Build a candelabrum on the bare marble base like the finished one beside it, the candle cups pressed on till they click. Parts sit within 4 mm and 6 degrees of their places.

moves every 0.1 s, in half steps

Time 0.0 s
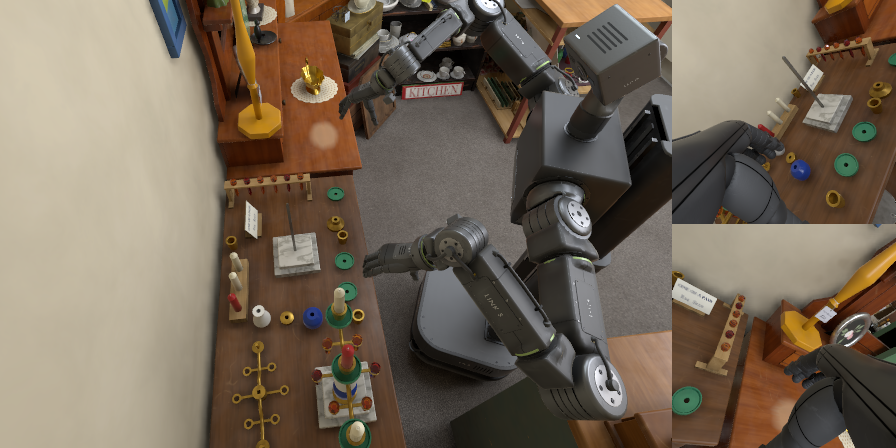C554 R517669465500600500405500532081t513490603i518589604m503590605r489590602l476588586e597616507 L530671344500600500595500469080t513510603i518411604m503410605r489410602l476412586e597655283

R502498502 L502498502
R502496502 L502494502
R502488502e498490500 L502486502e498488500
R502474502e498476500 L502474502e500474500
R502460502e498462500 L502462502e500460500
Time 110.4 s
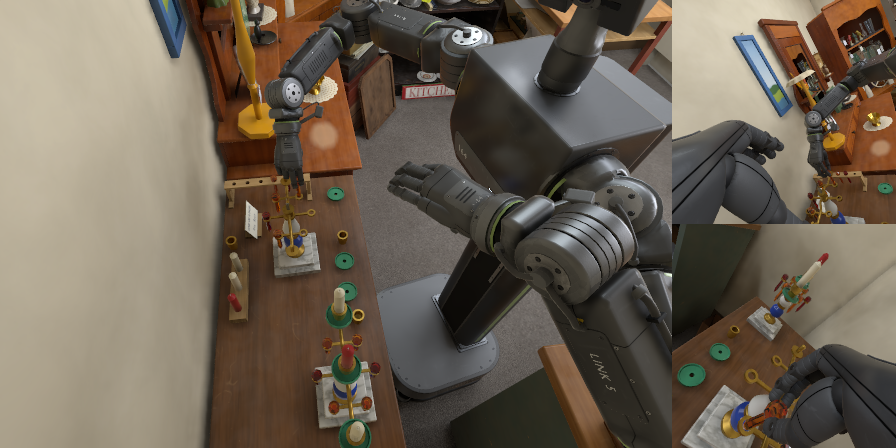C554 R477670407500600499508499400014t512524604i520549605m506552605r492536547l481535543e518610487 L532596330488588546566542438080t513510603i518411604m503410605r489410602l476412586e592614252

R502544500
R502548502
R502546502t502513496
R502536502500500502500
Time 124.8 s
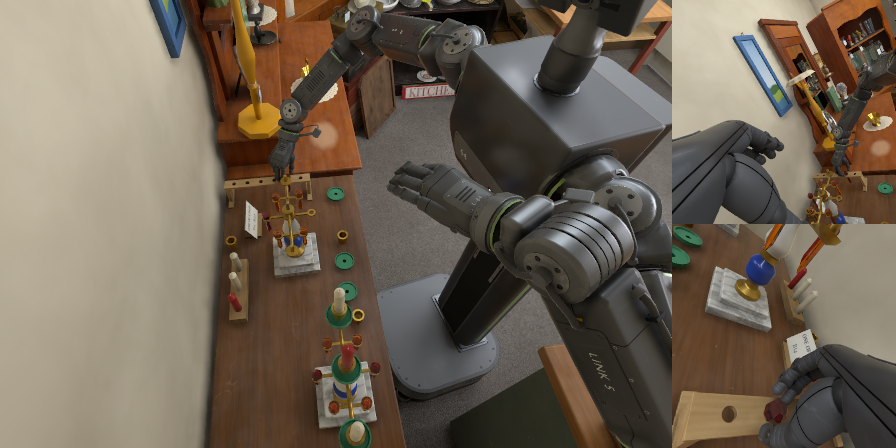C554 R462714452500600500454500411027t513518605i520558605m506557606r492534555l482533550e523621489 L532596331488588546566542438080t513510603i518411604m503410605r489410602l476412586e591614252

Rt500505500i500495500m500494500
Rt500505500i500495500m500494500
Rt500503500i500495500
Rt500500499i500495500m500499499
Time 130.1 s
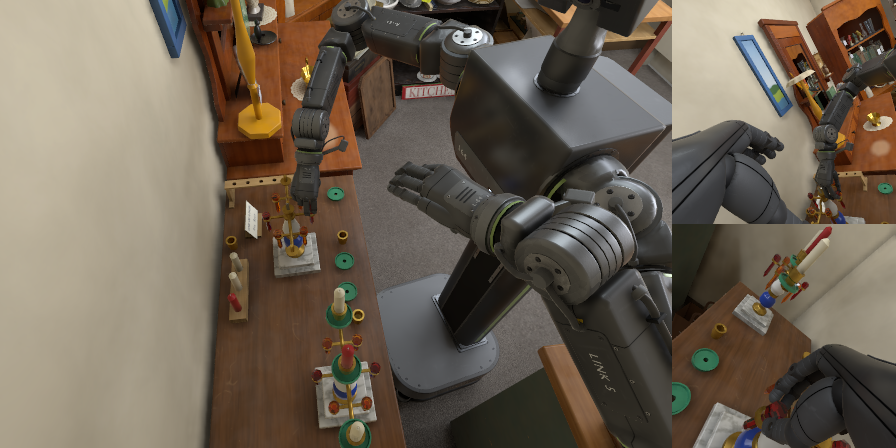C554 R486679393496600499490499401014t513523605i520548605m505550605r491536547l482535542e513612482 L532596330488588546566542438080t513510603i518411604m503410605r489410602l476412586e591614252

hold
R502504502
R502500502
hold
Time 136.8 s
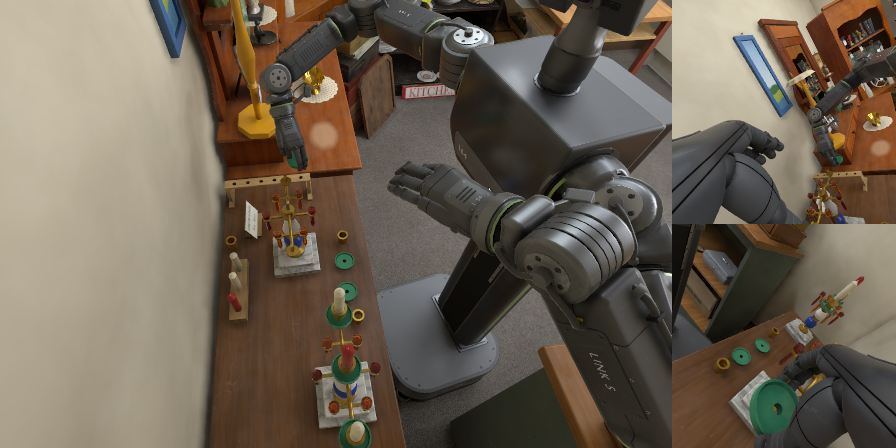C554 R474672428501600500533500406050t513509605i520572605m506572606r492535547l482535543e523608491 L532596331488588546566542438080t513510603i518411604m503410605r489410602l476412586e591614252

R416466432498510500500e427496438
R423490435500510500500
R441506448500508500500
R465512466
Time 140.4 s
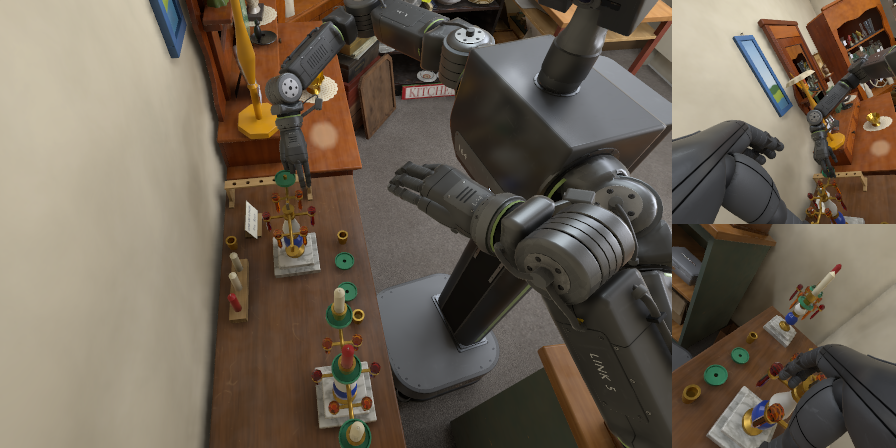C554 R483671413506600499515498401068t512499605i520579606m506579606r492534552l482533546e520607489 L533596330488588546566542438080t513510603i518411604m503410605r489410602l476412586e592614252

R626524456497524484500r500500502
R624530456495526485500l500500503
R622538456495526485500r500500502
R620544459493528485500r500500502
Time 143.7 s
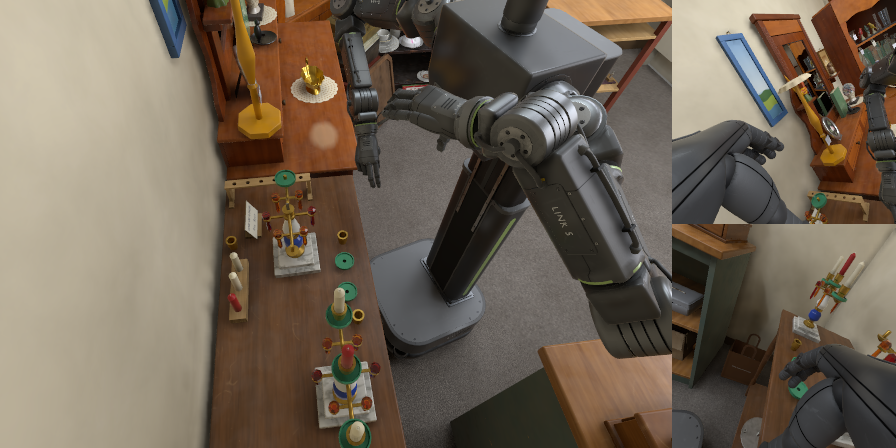C554 R530693433524596488486491401068t512499605i520579606m506580606r492534556l482533550e513621528 L534596369484588545571542444080t513510603i518411604m503410605r489410602l476412586e599614296

hold
hold
hold
R497506482t500495500i500506500m500505500
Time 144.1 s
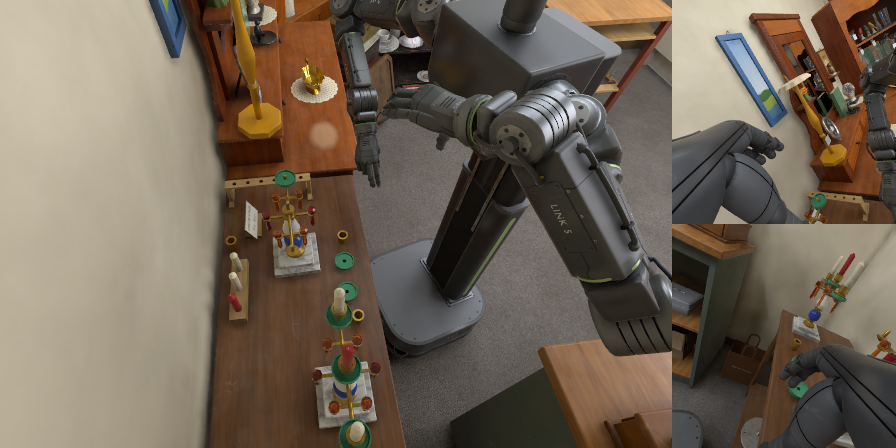C554 R530693433525596488486491401068t512499605i520579606m506580606r492534556l482533550e513621528 L533596370484588545571542444080t513510603i518411604m503410605r489410602l476412586e599614297

R491516465500500502500t500494500i500507500m500507500
R480530437501500504500
R473540411503500506500
R470546394503500507500
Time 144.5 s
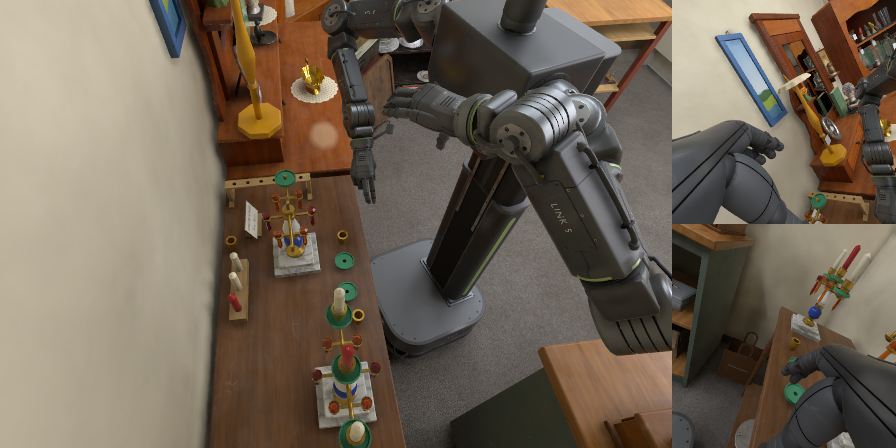C554 R526698421523597489486492401081t512493604i520586605m506586606r492534556l482533550e506629520 L533596370484588545571542444080t513510603i518411604m503410605r489410602l476412586e599614297

R470546386504500509500
R469544382505502513500
R471542381505502515500
R473542381507502517500e480552372
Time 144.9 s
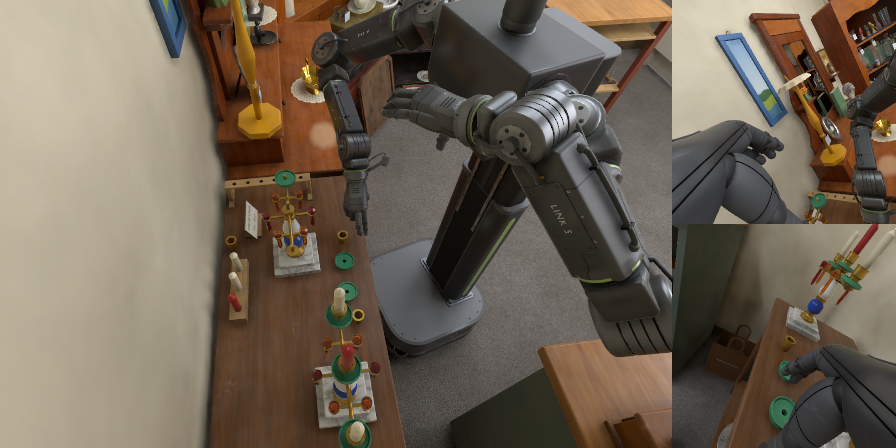C554 R520707401516598493486495401081t512493604i520586605m506586606r492534556l482533550e499641499 L534596370484588545571542444080t513510603i518411604m503410605r489410602l476412586e599614297

R475542381508500519500e485542368
R473542381507500517500
R473544381505500515500
R470544384505500513500
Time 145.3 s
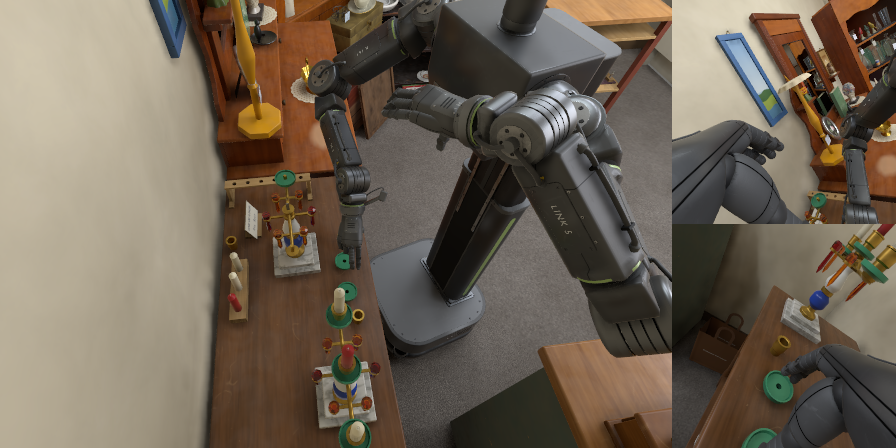C554 R515714382508600497487498401081t512493604i520586605m506586606r492534556l482533550e497648476 L534596370484588545571542444080t513510603i518411604m503410605r489410602l476412586e599614297

R470544388502500512500
R474542405502500512500
R480538426502500510500
R487530456
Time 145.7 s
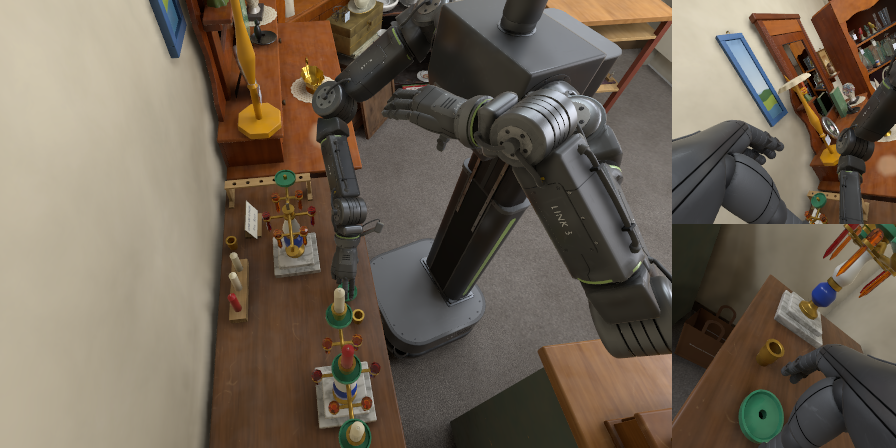C554 R509722363502600500487500401081t512493604i520586605m506586606r492534556l482533550e501651457 L534596370484588545571542444080t513510603i518411604m503410605r489410602l476412586e599613297

R492522479501500506500
R497512494
hold
hold
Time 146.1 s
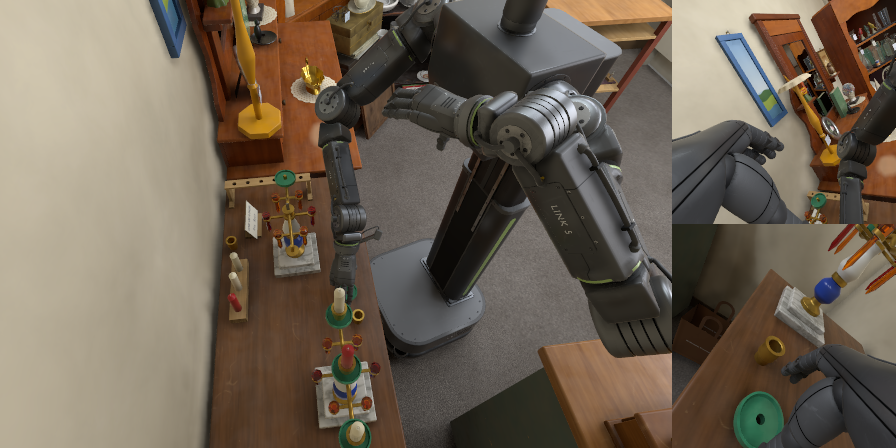C554 R508725361500600500487500401081t512493604i520586605m506586606r492534556l482533550e502651453 L534596370484588545571542444080t513510603i518411604m503410605r489410602l476412586e599614297

hold
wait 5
R499512504t500506500i500496500m500496499
R497526507
R499534506498500498500i500497500m500496500
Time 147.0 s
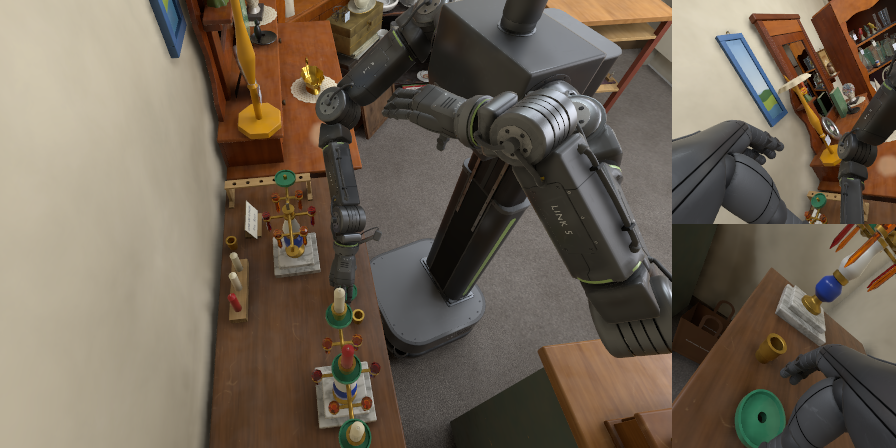C554 R508727362500600500487500401073t513498605i520582606m506583605r492534556l482533550e503652453 L534596370484588545571542444080t513510603i518411604m503410605r489410602l476412586e599614297

R501534506t500504500i500497500m500494501
R503526504t500505500i500496500m500494500e508506490
R501518504t500506500
R500508502t500505500i500497500m500495500
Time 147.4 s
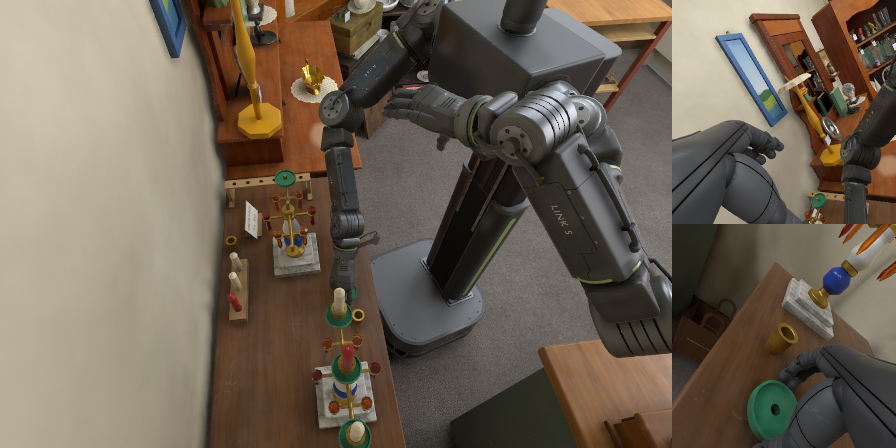C554 R508732362501600499487499401062t513503604i520578606m506577605r492534556l482533550e505654452 L534596370484588545571542444080t513510603i518411604m503410605r489410602l476412586e599614297

Rt500505500i500496500m500495500
Rt500505500m500495500
Rt500504500i500496500m500495500
Rt500499500i500496500m500498500
Rt500499500i500496500m499500500
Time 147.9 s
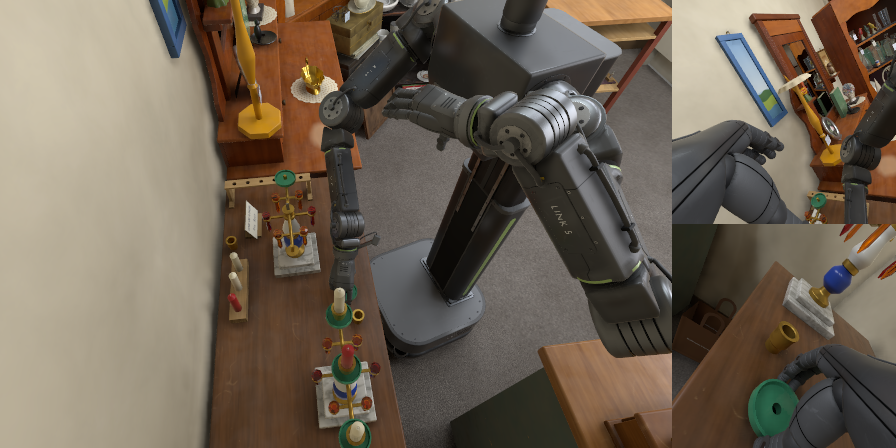C554 R508733362501600499487499401053t513506604i520572606m506572605r492534556l482533550e505654451 L534596370484588545571542444080t513510603i518411604m503410605r489410602l476412586e599614297

Ri500496500
Ri500496500
Rt500504500i499500500m500498500
Rt501510500i499498500m501496500r500500498l500500499
R500496502t501514499i499496499m500494499l501500498
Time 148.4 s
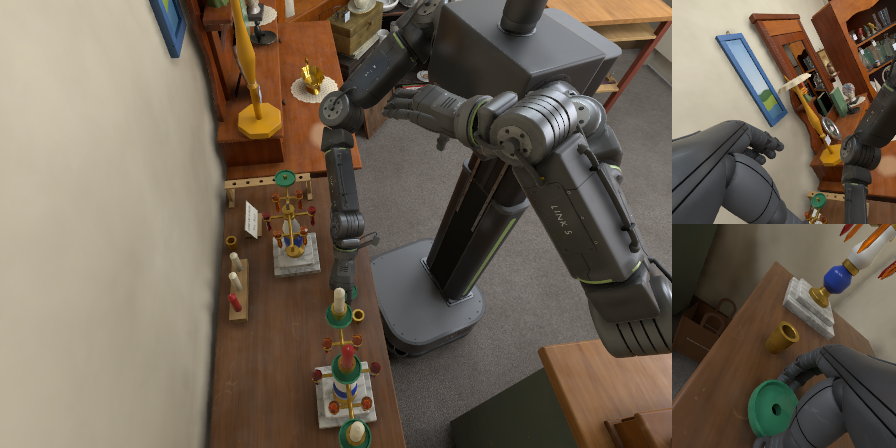C554 R508732362500600499487499401052t513507604i520571606m505571605r492534555l482533550e505654451 L534596370484588545571542444080t513510603i518411604m503410605r489410602l476412586e599614297

R500490502m500494499r500500497
R500466502t500512499i500493500m500493499l501500498
R498438502r500500498l500500498
R492404500m500493499r500500498l500500498
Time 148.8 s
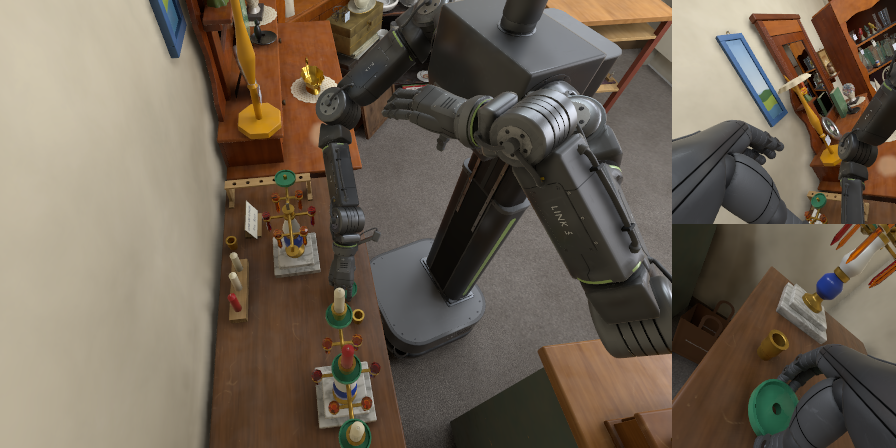C554 R508726362500600499487499401050t513508604i520571606m505571605r492534552l483533547e503652453 L534596370484588545571542444080t513510603i518411604m503410605r489410602l476412586e599614297

R485382499500498500500r500500498l500500498
R475370499e447428510
R469366498r500500498l500500498
R463368499500498500500
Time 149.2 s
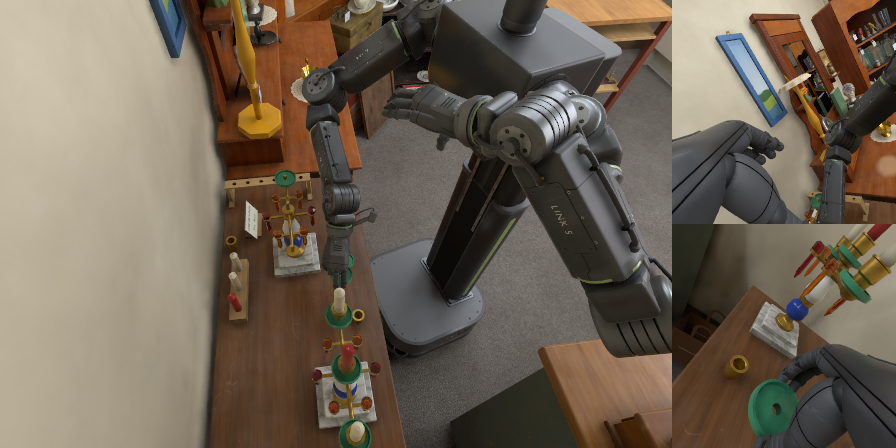C554 R504706361500600499488499401050t513508604i520571606m505571605r492534550l482533545e495641456 L534596370484588545571542444080t513510603i518411604m503410605r489410602l476412586e599613297

R460370502
R454370507r500501498l500501499
R447374512502498500500
R432384517e471422518
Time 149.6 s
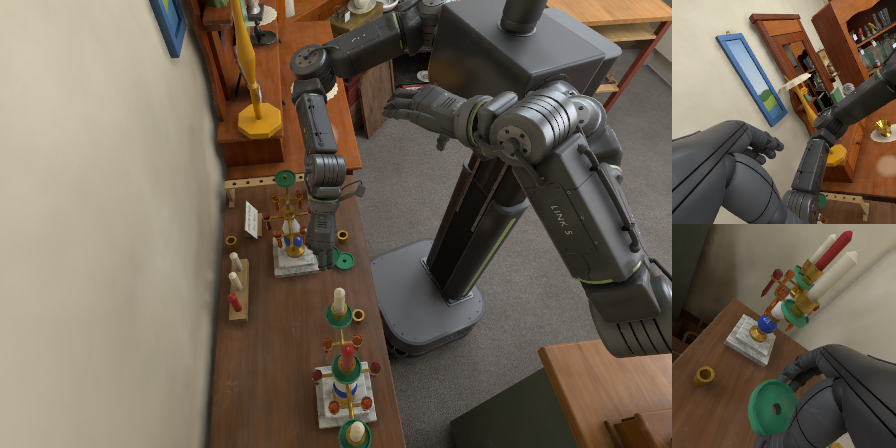C554 R494681362500600500489500401050t513508604i520571606m505571605r492535548l482534544e488628459 L534596370484588545571542444080t513510603i518411604m503410605r489410602l476412586e599613297

R417398522500498500500e476430523
R398424521500498500500t501512499r499501499l500501499
R387450515500496500500
R393482506
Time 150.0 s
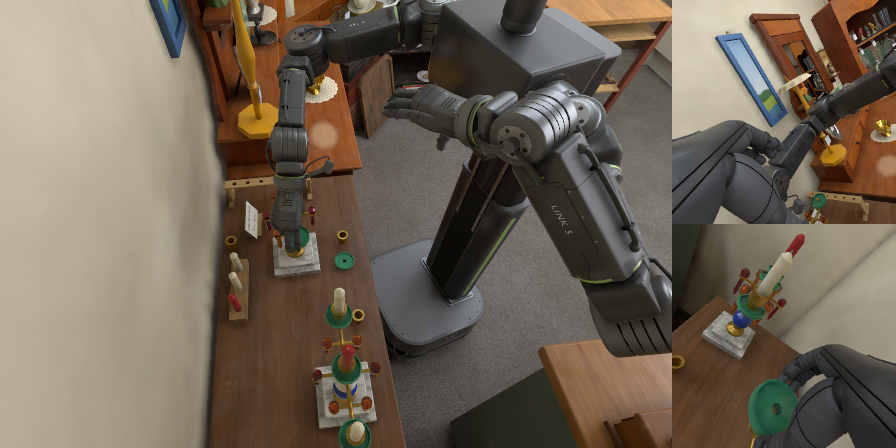C554 R476668365500600500491500400050t513508604i520571606m505571605r491535547l482535543e485618463 L534596370484588545571542444080t513510603i518411604m503410605r489410602l476412586e599613297

R412506498
R447518498498498500500
R475520499
hold
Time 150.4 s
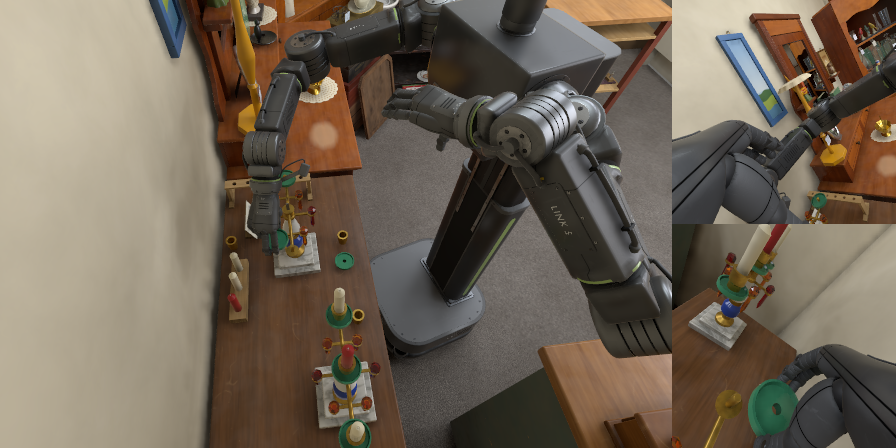C554 R467671365501600499492499400050t513508604i520571606m505571605r491535547l482535543e485620460 L534596370484588545571542444080t513510603i518411604m503410605r489410602l476412586e599613297

R500504502500500502500
hold
hold
R517502503
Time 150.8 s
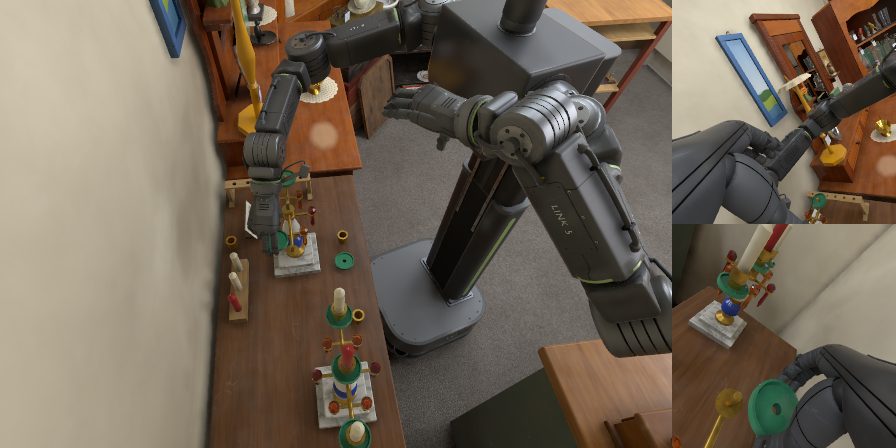C554 R467672365500600500492500400050t513508604i520571606m505571605r491535547l482535543e485620460 L534596370484588545571542444080t513510603i518411604m503410605r489410602l476412586e599613297

R533504504
R547506503
R547508503500500498500e499500506
R535514503
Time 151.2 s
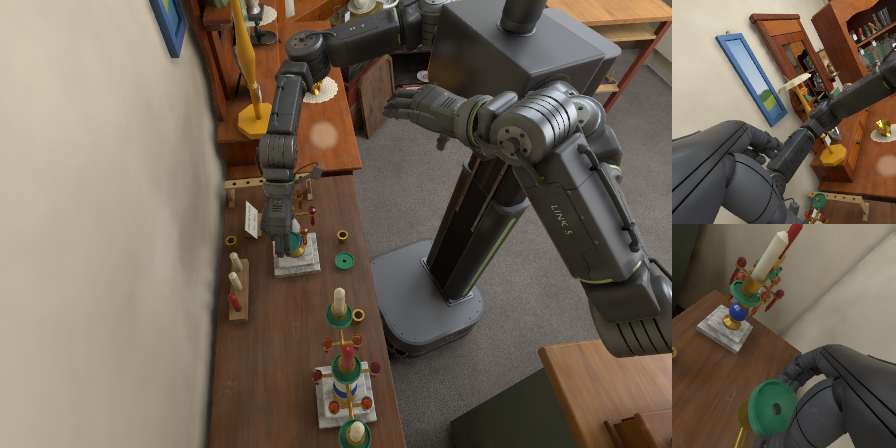C554 R473673364500600500492500400050t513508604i520571606m505571605r491535547l482535543e485620461 L534596370484588545571542444080t513510603i518411604m503410605r489410602l476412586e599613297

R517518503
R505524503
R500530502
R503528504
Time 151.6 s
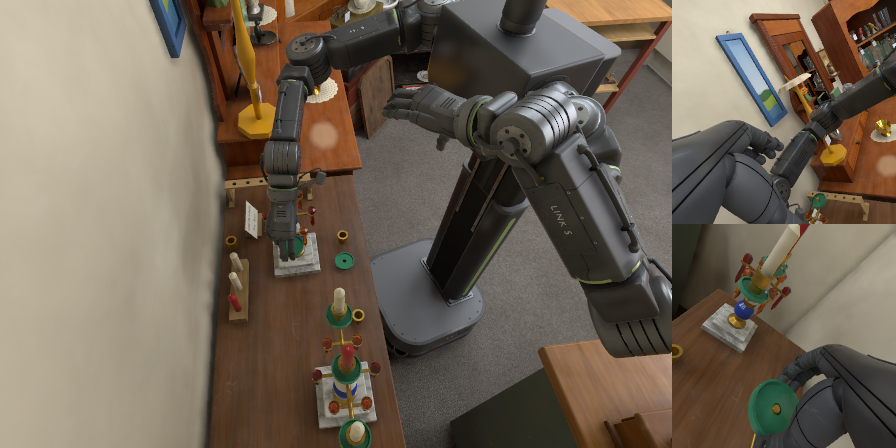C554 R475678364501600500492500400050t513508604i520571606m505571605r491535547l482535543e486622461 L534596370484588545571542444080t513510603i518411604m503410605r489410602l476412586e599614297

R503520504
hold
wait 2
Rt500509499i499495499m500495499r500501500
R500496502t500503500i500498500m500498500r500501500
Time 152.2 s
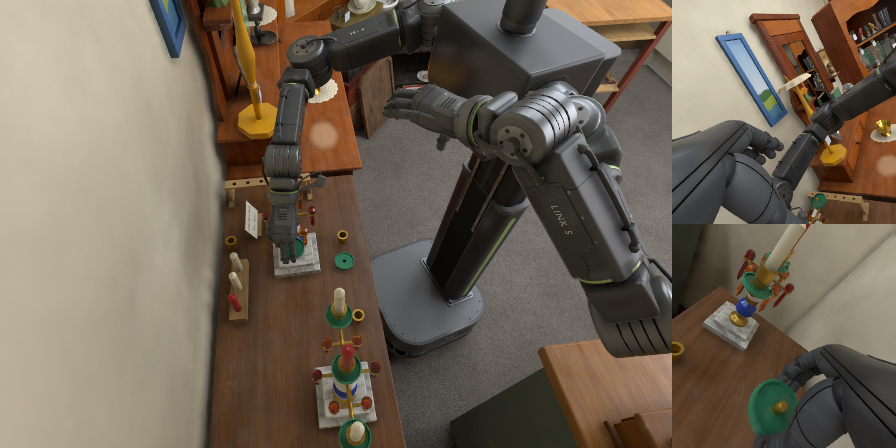C554 R475680365501600500492500400050t513508604i520571606m505571605r491536547l482535543e486624461 L534596370484588545571542444080t513510603i518411604m503410605r489410602l476412586e599614297

Rt500499500i500501500m500501500r500499500
R502494502t500499500i500502500m500502500r500499500
R503480504t500499500i500502500m500502500
R509464506t500498500i500503500m500503500
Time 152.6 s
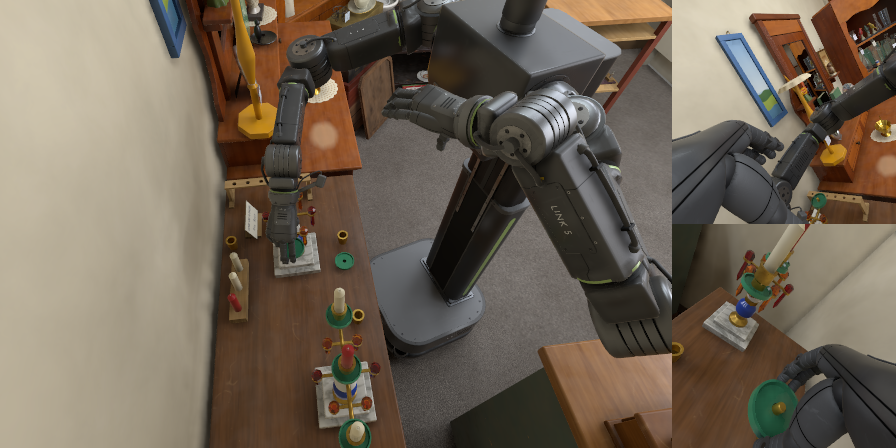C554 R475679364501600500492500400054t513506604i520573605m505573605r491535547l482535543e486623461 L534596370484588545571542444080t513510603i518411604m503410605r489410602l476412586e599614297

R540458517500498500500t500494500i500505500m500505500r500500501l500500501
R575468533500496500500t500489500i500511500m500510500r500498502
R601492548500494500500t500488500i500511500m500511500r500499505l500499503e496498544
R609516559l501498505e501512547
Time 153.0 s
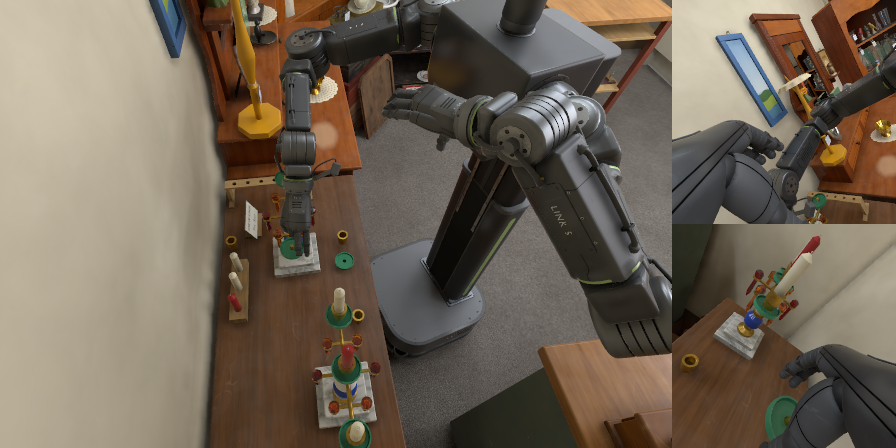C554 R485673368500600500494500400075t512496605i520584606m505582606r492534549l481535544e485621466 L534596370484588545571542444080t513510603i518411604m503410605r489410602l476412586e599614297

R600544565500496500500r500500503e505526550
R586568567500496500500r500500502l500500503
R569590562500494500500r500500502l500500501
R553604555502494498500l500500501
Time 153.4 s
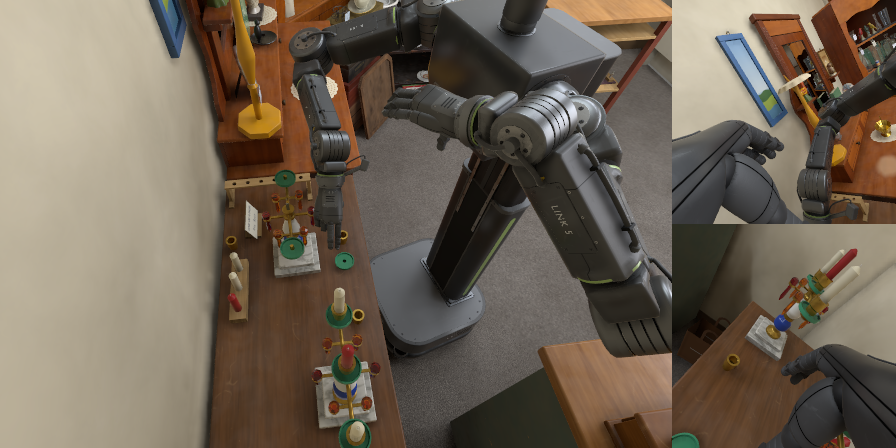C554 R501684379499600499496499400081t513492604i520586605m505586605r492534553l482533548e487628475 L534596370484588545571542444080t513510603i518411604m503410605r489410602l476412586e599614297

R538616542502494498500r500500502l500500501
R528624531500492500500
R516628519500492500500
R509626513500492500500r500500501e526548485
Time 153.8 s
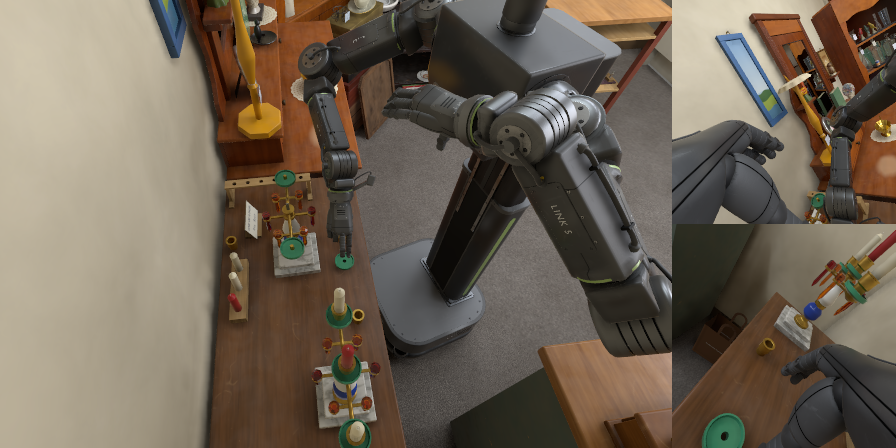C554 R507705385500600500501500400081t513492604i520586605m505586605r492534555l482533549e492639478 L534596370484588545571542444080t513510603i518411604m503410605r489410602l476412586e599614297

R501610508500494500500
R499588504500494502500
R500560502
R500536502
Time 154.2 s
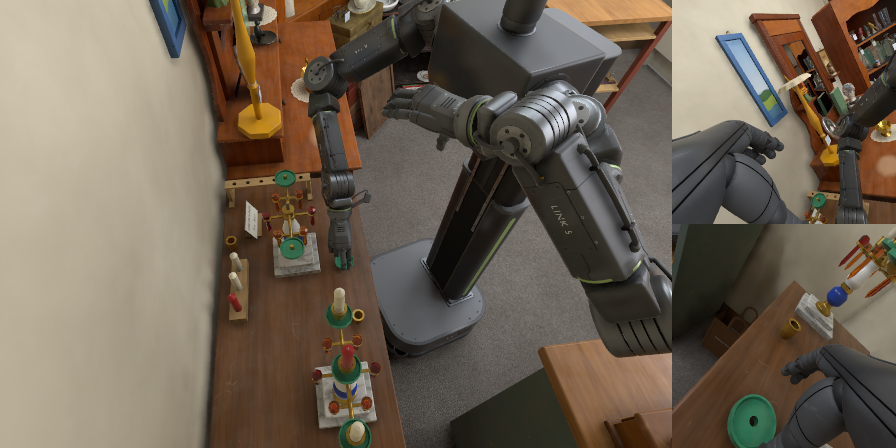C554 R507721386500600500504500400081t513492604i520586605m505586605r492534556l482533549e495645475 L534596370484588545571542444080t513510603i518411604m503410605r489410602l476412586e599613297

R500516502
hold
hold
hold
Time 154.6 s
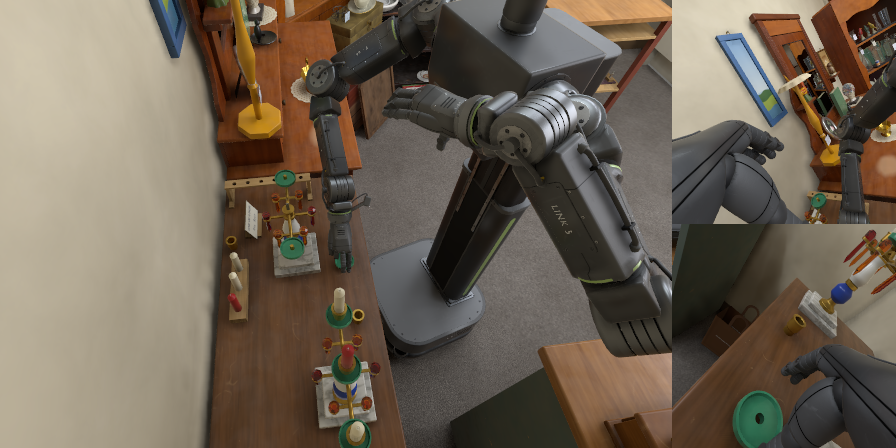C554 R507725386500600500505500400081t513492604i520586605m505586605r492534556l482533549e496646474 L534596370484588545571542444080t513510603i518411604m503410605r489410602l476412586e599613297

R503512504t500504500i499499500m500497500l501499501
R503524506t500506500i499497500m500495500
R503534506498500500500t500506500i500497500
R501532504t500505500i500496500m500495500
